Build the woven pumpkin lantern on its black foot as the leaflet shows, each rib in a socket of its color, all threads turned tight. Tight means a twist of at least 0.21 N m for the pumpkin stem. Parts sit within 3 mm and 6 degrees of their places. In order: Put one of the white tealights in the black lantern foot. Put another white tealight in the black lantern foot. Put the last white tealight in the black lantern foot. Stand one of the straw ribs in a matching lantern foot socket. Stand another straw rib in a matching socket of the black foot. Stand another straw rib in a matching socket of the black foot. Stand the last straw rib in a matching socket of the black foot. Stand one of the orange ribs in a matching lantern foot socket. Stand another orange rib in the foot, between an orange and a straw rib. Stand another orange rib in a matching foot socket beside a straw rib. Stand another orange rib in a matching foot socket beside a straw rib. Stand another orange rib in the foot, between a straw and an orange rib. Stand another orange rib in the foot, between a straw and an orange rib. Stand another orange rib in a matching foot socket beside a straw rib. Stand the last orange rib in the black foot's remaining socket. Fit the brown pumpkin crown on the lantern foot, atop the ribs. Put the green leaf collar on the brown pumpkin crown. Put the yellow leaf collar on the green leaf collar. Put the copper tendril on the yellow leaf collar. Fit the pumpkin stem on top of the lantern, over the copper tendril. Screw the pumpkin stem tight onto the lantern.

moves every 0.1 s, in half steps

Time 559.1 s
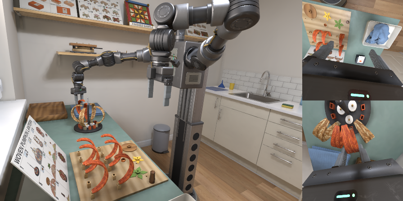C514 R362604582501600500447501415036e417512598 L509541404500600500546500411110e568460396

R499516502
R500518500
R500520500
R500522500
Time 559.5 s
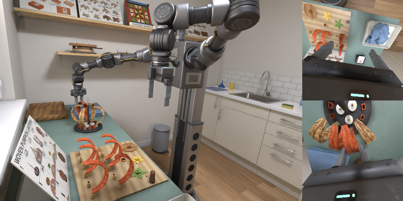C514 R362608582501600500447500415036e417515595 L509541404500600500546500411110e568460396

R500526500
R500528500
R500520500
R500508500
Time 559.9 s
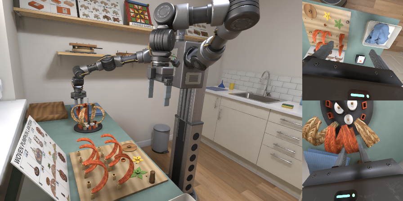C514 R362613582501600500447500415036e418520591 L509541404500600500546500411110e568460396

hold
hold
R502502501500500500510
R500502500500500500504
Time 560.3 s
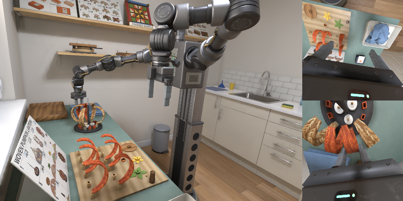C514 R362613582501600500447500415036e418520591 L509541404500600500546500411110e568460396

hold
R500502500
R502488501
R502468501
